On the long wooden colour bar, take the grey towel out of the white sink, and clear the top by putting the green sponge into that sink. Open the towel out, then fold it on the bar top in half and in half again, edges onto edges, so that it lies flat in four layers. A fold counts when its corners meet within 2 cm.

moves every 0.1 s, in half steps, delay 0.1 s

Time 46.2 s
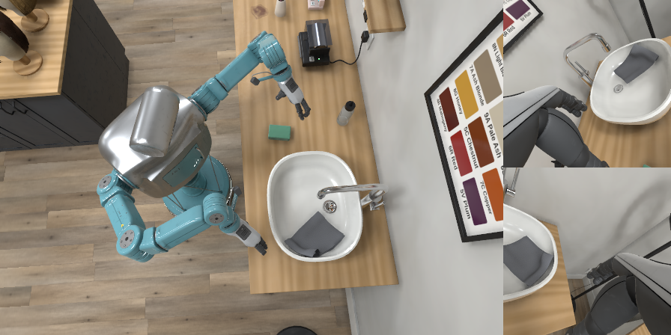C572 R488765275500600500575500433096t515488623i521606624m504606625e404741269 L525758389500600500425500566096t515512623i521394624m504394625e501761456

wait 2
R501504501504500499500
R503508506513502496500
R502512509523504493500
R502516511532506490500
R502518514540508488500
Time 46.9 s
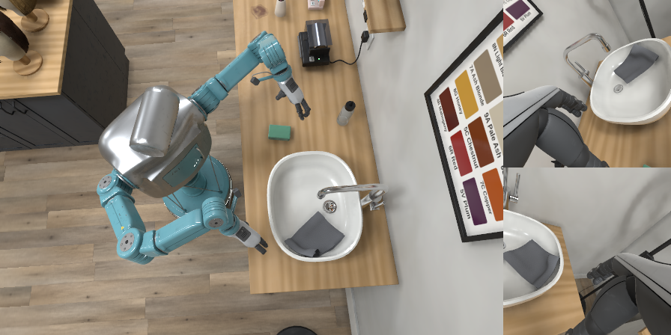C572 R489766277503600509574504433096t515488623i521606624m504606625e404743267 L525758389500600500425500566096t515512623i521394624m504394625e501761456

R502516520549510486500e479526470
R500514521556514485500
R496508520565518485500
R492500518576522486500
R489490512586526488500e456554459
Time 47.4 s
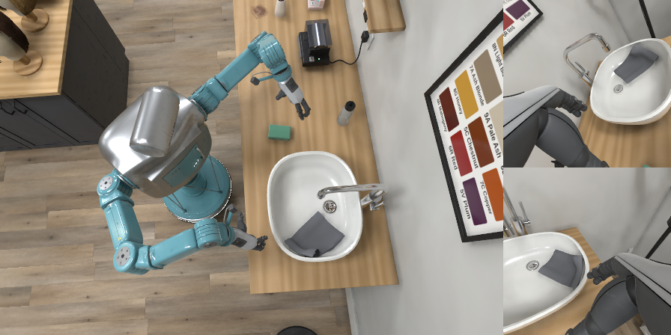C572 R489770283518583552568528432096t515488623i521606624m504606625e398752259 L525758389500600500425500566096t515512623i521394624m504394625e501761456

R484478503593530490500
R476466492598532493500
R467458475606534496500
R461450457613536501500
R454446436619538504500
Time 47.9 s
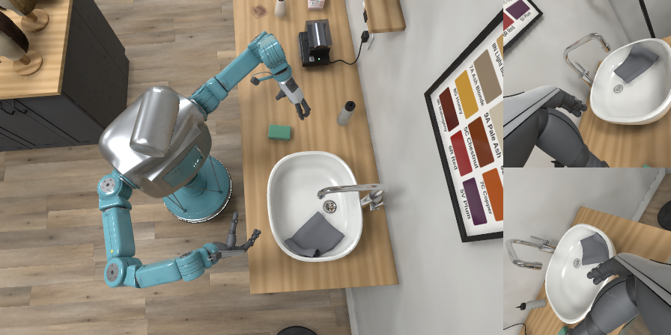C572 R484758283548505588554577466096t515488623i521606624m504606625e384769248 L525758389500600500425500566096t515512623i521394624m504394625e501761456

R444446419623536508500
R431452401628534512500
R421458388632530513500
R413468382635526513500
R408480381637522515500e391528519
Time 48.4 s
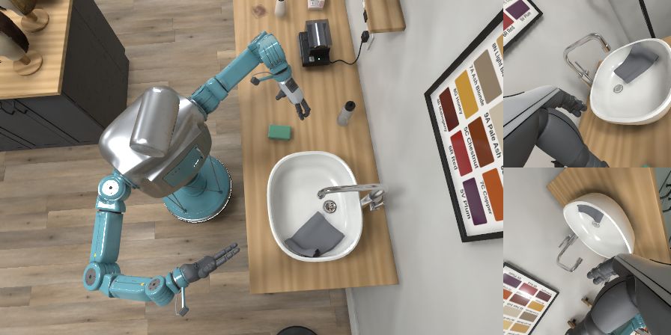C572 R467743255573436525547574548096t515488623i521606624m504606625e359784245 L525758389500600500425500566096t515512623i521394624m504394625e501761456

R404492387637518512500e395516527
R405504397635516511500e398498532
R409514413636514508500e400480538
R416522430634514506500e407462543
R425530449633514505500e419446548
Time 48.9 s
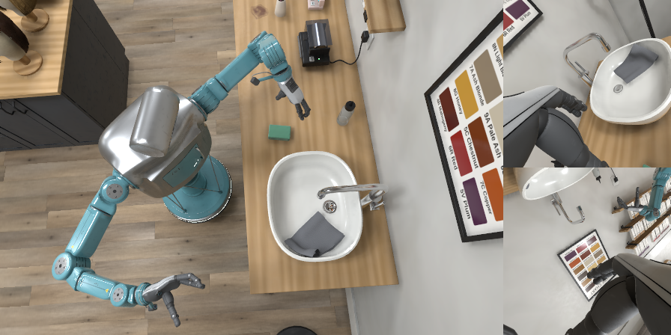C572 R442744225576470443556485582096t515488623i521606624m504606625e331785253 L525758389500600500425500566096t515512623i521394624m504394625e501761456

R438536467633516502500e433436549
R453544483629520500500e451426544
R466552492619522501500e465420539
R482558498602524503500e486424529
R489558499586524506500e499440517
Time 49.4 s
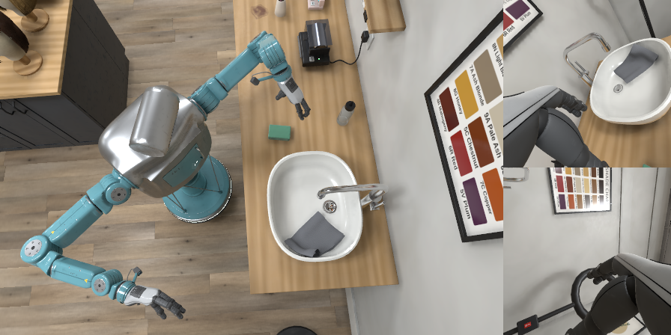C572 R428759218564547440565425511096t515488623i521606624m504606625e314767264 L525758389500600500425500566096t515512623i521394624m504394625e501761456

R492558500570520510500e507458507
R494552500557514510500e511470501
R497548500549510513500e513480496
R500542503540504512500e513488494
R501536507536500511500e513496491
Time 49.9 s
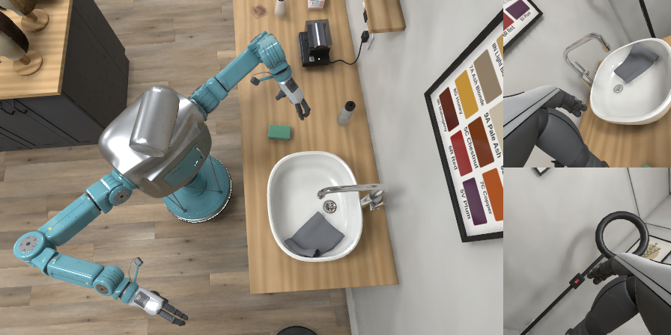C572 R426773219551579466569438463096t515488623i521606624m504606625e316757266 L525758389500600500425500566096t515512623i521394624m504394625e501761456

R501530510534496508500e510502491
R502526514532494506500
R503522516530492503500
R505514517528490502500e508508491
R505510520525488501500e509502492
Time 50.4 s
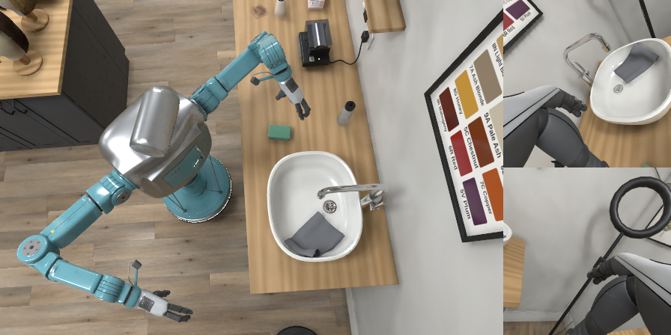C572 R427782224546589496575459449096t515488623i521606624m504606625e319757264 L525758389500600500425500566096t515512623i521394624m504394625e501761456

R506506522523488498500e507502493
R506502522521488497500e505508493
R506498519520488495500e505508493
R505496517517490495500e506504495
R505494517514490495500e504502496
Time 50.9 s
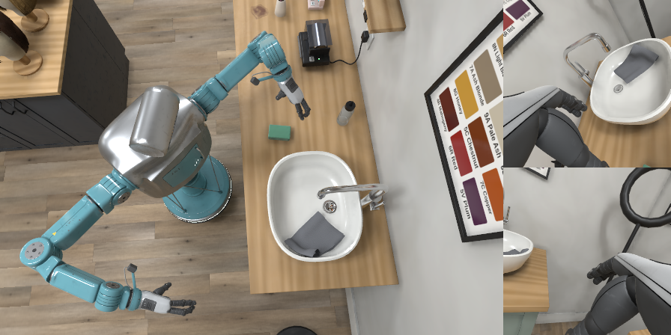C572 R428783230547586519580467450096t515488623i521606624m504606625e320758262 L525758389500600500425500566096t515512623i521394624m504394625e501761456

R505492514514492495500e504502496
R504492510512492495500e504504496
R502494509509494495500e503504497
R501496507507496496500
R501496507504496499500
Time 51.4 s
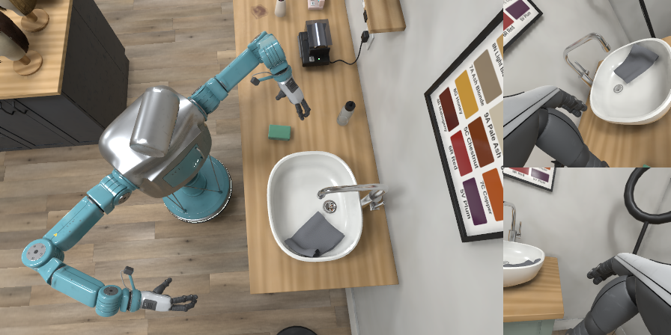C572 R429781234549581531582469452096t515488623i521606624m504606625e321759261 L525758389500600500425500566096t515512623i521394624m504394625e501761456

R501498504501498499500
hold
hold
hold
R501504499 L500504500
R501518499e502532493 L501518499e512524489
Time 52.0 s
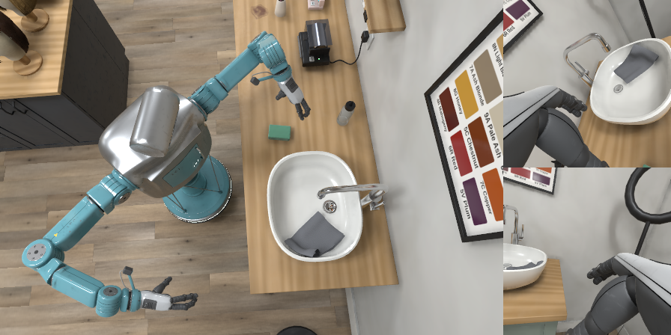C572 R429780235549581533583469453096t515488623i521606624m504606625e322759260 L525758389500600500425500566096t515512623i521394624m504394625e501761456

R503534497501500501500e502564487 L503534497e522548480
R503550495e504578486 L504548496501500501500e524562479
R502556496e502582487 L503554497e522566483
R499552501e502580490 L500552500e518562487
R500546503e503578489 L500546500e516556488
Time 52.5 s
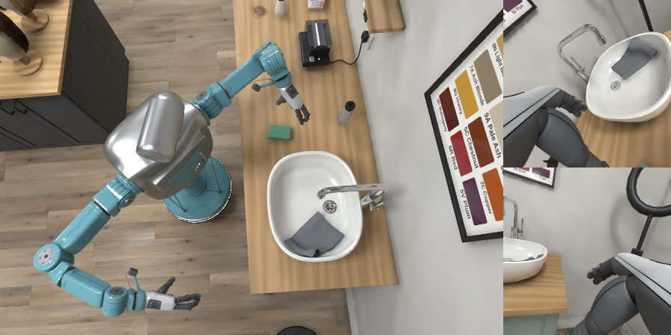C572 R430791234548581533583470452096t515488623i521606624m504606625e322775258 L526768388499600501425499566096t515512623i521394624m504394625e506774453

R500540500e506574489 L500538500e515548487
R500538500e506574489 L500538500e512544489
R499536501e509576489 L499536501e509540495
R499532501e513580488 L499532501e504534499
R499526501e515582487 L497528503e504532496
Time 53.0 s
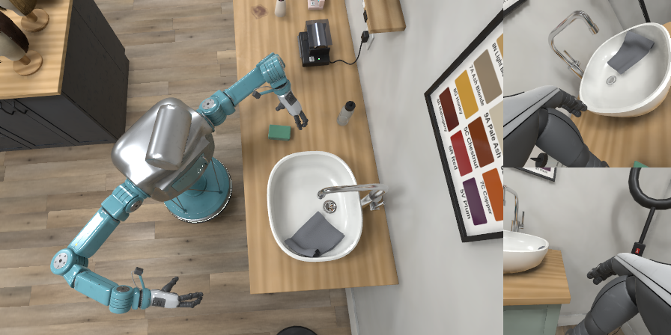C572 R430801234549581533583470453096t515488623i521606624m504606625e324796255 L526779388500600501425499566096t515512623i521394624m504394625e509787450

R497516503e518570487 L496518504e507528493
R499504501499500499500
L499498501499500499500
hold
hold
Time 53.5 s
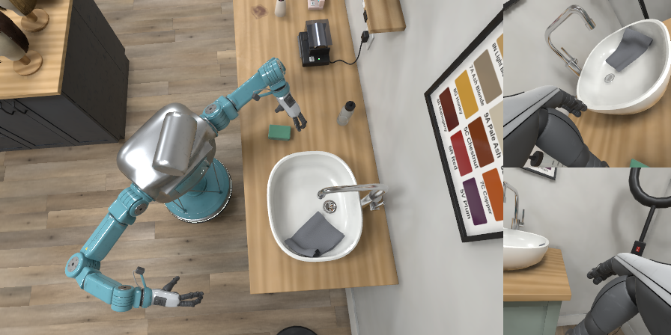C572 R429805235549581533582469453096t515488623i521606624m504606625e327810253 L525783389500600500425500566096t515512623i521394624m504394625e510792449

hold
L498502483497500500500t500496501i500505501m500505500
L496502463494502500500t500490501i500510501m500511500
R500502500 L494504439490504498500t500489501i500512501m500512500
L492506422487504498500t500487500i500512500m500512500
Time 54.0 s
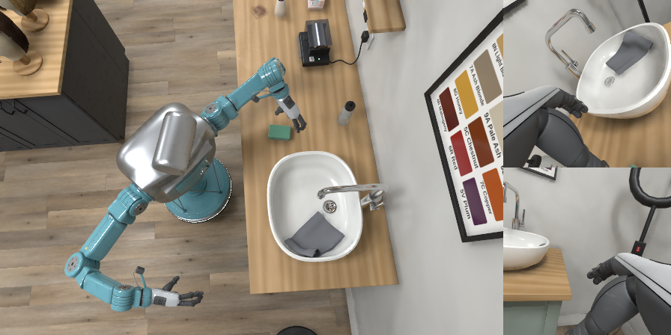C572 R429805235549581533582469453096t515488623i521606624m504606625e327810253 L525783387500600498425501566096t515510624i521398625m504397625e511792448

L490506407485506498500t500488500i500511500m500512500
L487506399483506496500t500499500i500499500m500501500
L488506396480506496500t500489500i500506500m500504500
L489508395480506496500t500497500i500502500e519492461
L490508396480506496500t500496500m500505500e520492456
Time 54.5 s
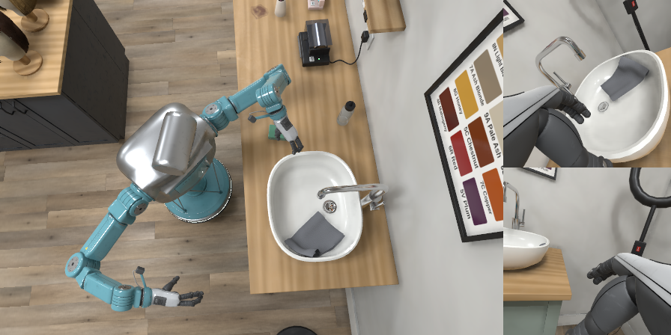C572 R429805235549581533582469453096t515488623i521606624m504606625e327810253 L522785360503599484429513569067t515494625i521412626m504411625e517789438

L490506396480506496500t500495500i500503500m500502500
L490508396480506496500t501481498i500512499m500506499
L495510395480506496500t500501500i500500499m500501500
L503512398489498497500t500506500i500498500
L513512403500488497500m500499500
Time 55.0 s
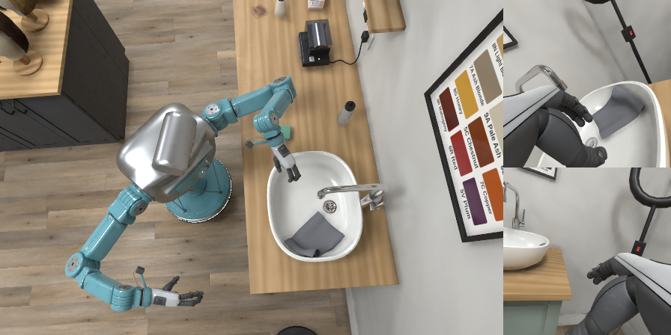C572 R429805235549581533582469453096t515488623i521606624m504606625e327810253 L519787331505594467434527570044t516480624i521422625m504418625e522788423

L521514409510480499500e504472402
L530518414516474499500
L536518417518470500500
L537520416520468501500
L539520417520468501500
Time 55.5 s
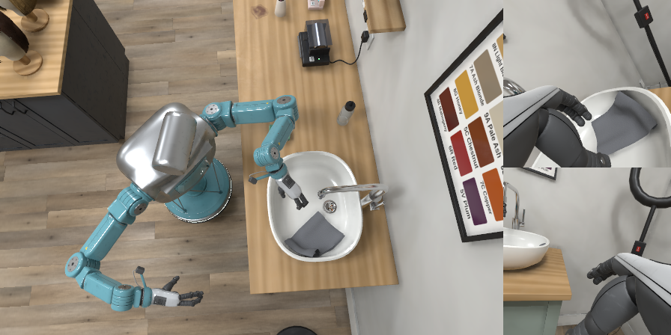C572 R429805235549581533582469453096t515488623i521606624m504606625e327810253 L526791307510597478422522558057t515489624i521417626m504417625e522782396

L540522422521468500500
L542528433518472500500
L544534447516474499500
L550542463508480500500e472504445
L554548473503484500500
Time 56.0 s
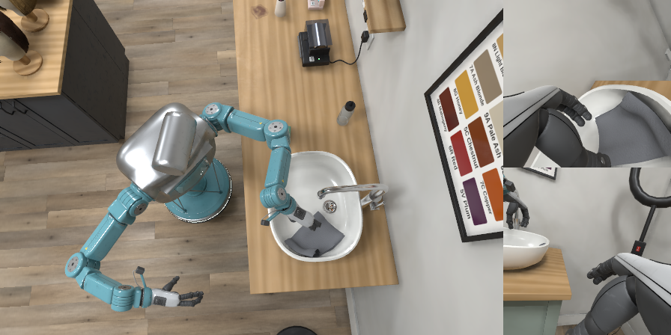C572 R429805235549581533582469453096t515488623i521606624m504606625e327810253 L535797290512599497409512541057t515489624i521417626m504417625e512779368

L558552483501486501500
L559556491501488501500
L557558495500488500500
L553556496500488500500
L546546494501490501500
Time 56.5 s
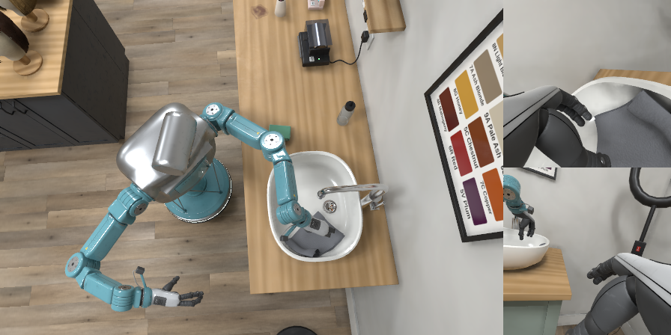C572 R429805235549581533582469453096t515488623i521606624m504606625e327810253 L551812284511599502404510527057t515489624i521417626m504417625e509785360

L534534496501494501500
L519518497
L507506499
hold
hold
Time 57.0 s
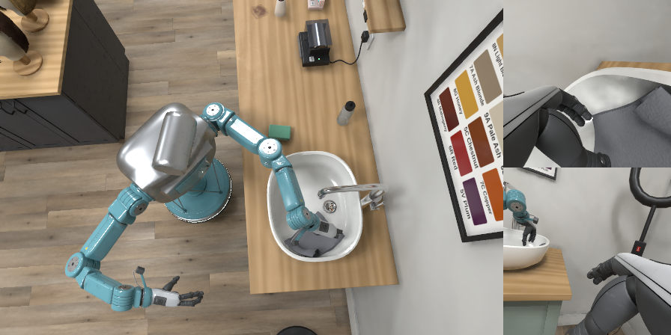C572 R429805235549581533582469453096t515488623i521606624m504606625e327810253 L558820283510599503403509522057t515489624i521417626m504417625e507789356

L496516493497498503500
L492532485495496507500
L490546480494496508500
L490550480492496509500
L492546485
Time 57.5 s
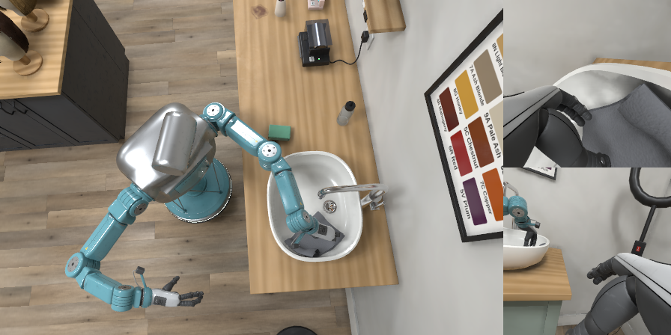C572 R429805235549581533582469453096t515488623i521606624m504606625e327810253 L556827280505600500402505519057t515489624i521417626m504417625e506792354

L494538490498498504500
L495534494
L496530496
L499520499
hold
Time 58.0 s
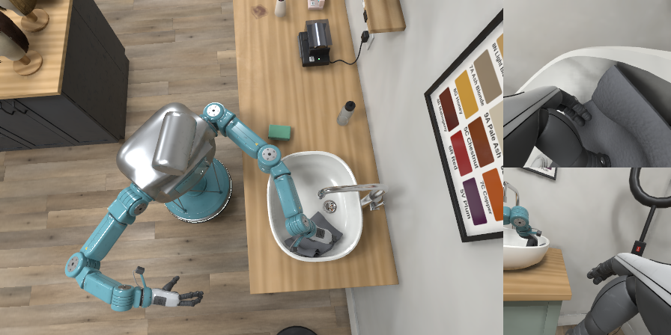C572 R429805235549581533582469453096t515488623i521606624m504606625e327810253 L555835278503600498402503518057t515489624i521418625m504417625e506797353

Li501499500
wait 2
Lt500496500i501502500m500502500
L500508497t500495500i501505500m500505500
Lt500495500
Lt500495500i501505500m500505500
Lt500495500i500505500m500505500
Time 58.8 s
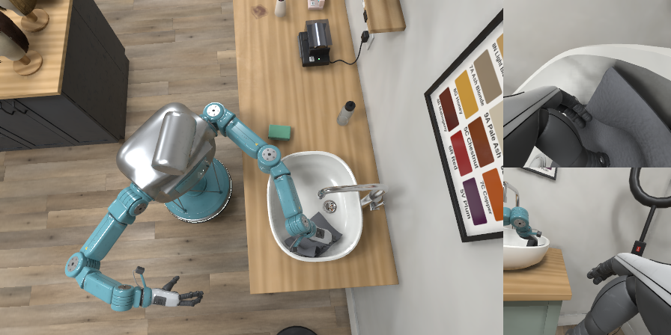C572 R429805235549581533582469453096t515488623i521606624m504606625e327810253 L555836278503600498402503518051t515487624i521420625m504422625e506797352

hold
Lt500495500i500505500m500504500
Lm500504500
Lt501495500i500505500m500504500
Lt501495500m500504500
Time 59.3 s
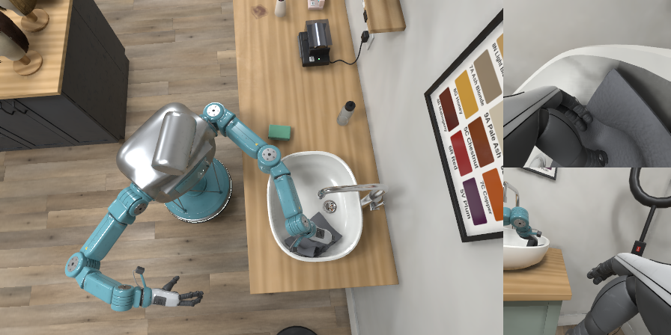C572 R429805235549581533582469453096t515488623i521606624m504606625e327810253 L555836278503600498402503518043t514484625i521424625m504429625e506797352

Lt501495500i500505500m500504500
Lt501494500m500504500
Li501505500m500504500
Lt501494500i501506500m500504501
Lt501493500m500504501
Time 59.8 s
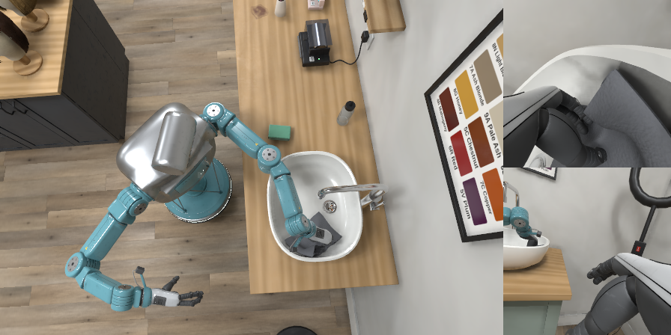C572 R429805235549581533582469453096t515488623i521606624m504606625e327810253 L555836278503600498402503518035t514481625i521426626m504434625e506797352

Lt501493500i500506500m500505500
Lt500493499i500501499m500506499
Lt500492499m500506499
Lm500505500
Lt501494499i500499500m500504500
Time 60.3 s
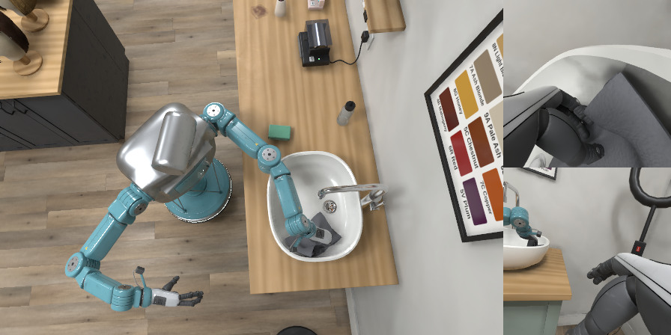C572 R429805235549581533582469453096t515488623i521606624m504606625e327810253 L555836278503600498402503518024t514474625i521428625m504443625e506797352

Lt501494499m500505500
Lt501494500m500505500
Li500499500m500505500
Lt501495500m500505500
Lt501493500m500506500
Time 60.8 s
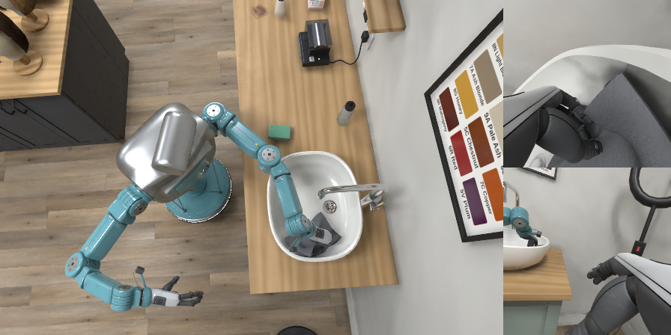C572 R429805235549581533582469453096t515488623i521606624m504606625e327810253 L555836278503600498402503518017t514469625i521427625m504448626e506797352

Lm500501499
Lt501492499m500500499
Lt502489497i500504500m500506498
Lt503476490i500514497m501511495
Lt506465482i499522494m501516492
Lt506463480i499522493m501516491
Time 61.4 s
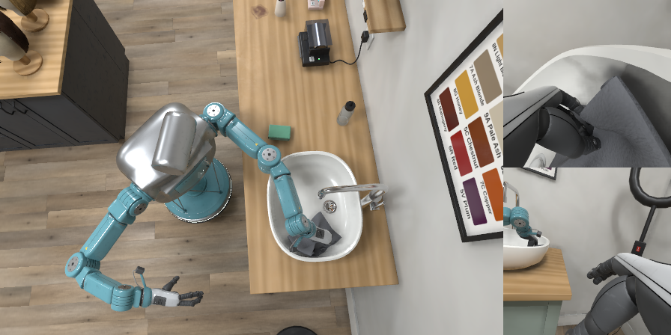C572 R429805235549581533582469453096t515488623i521606624m504606625e327810253 L555836278503600498402503518008t514463625i521430625m504451626e506797352

Lt505467482i499512496
Li500509497
Lt504469483
Li500510496
Lt504468482i500511495
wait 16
L494490500499502496500
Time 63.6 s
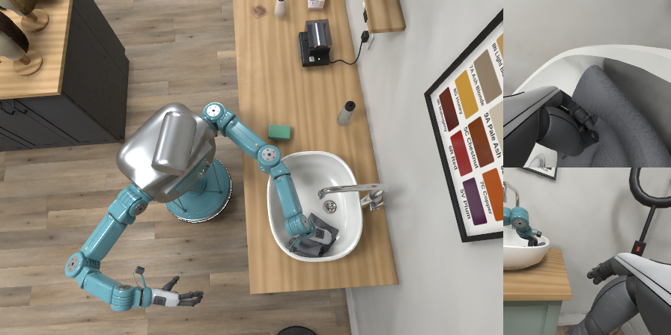C572 R429805235549581533582469453096t515488623i521606624m504606625e327810253 L555836277503600498402503518000t516456623i521442622m504451626e506797352

L487470498499504493500
L482450498496504490500e512470519
L476436497496506487500i499513495
L475432499497508484500t502472483
L469430498497512484500
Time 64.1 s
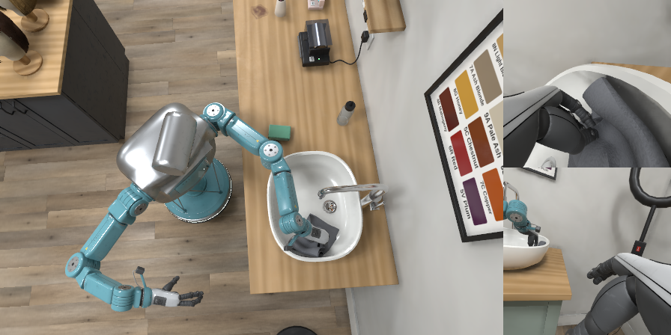C572 R429805235549581533582469453096t515488623i521606624m504606625e327810253 L551827277510599496403511521000t518453622i521440623m504452626e508792356

L462420499494518481500
L452412500493522477500
L450408501493524474500e509458535
L449406500492524473500e504454531
L449406500492524473500e500456527
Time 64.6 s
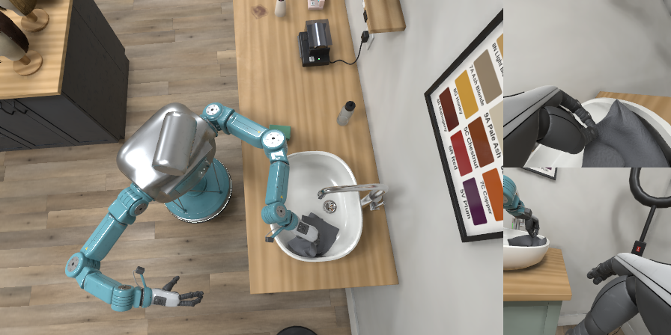C572 R429805235549581533582469453096t515488623i521606624m504606625e327810253 L541805276528595487412531536000t519452621i521439623m504455625e511783364

L446410500491524475500e499462523
L446414500490524474500e499468523
L448420501487522474500e497468521
L446424503483520475500e497472521
L445428501480518475500e496476517
